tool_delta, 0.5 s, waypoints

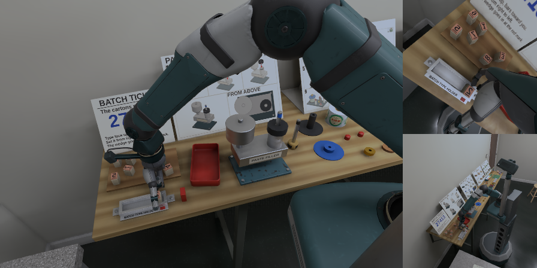R -158 540 359, 12 79 -61, -10 62 78, 55, tips 15 -12 123, 23 76 99, 6 40 64. Camera 576, -5 66 75, 100 7 0

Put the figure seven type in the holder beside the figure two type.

R534519437496471456501t500500500i500500500m500500500
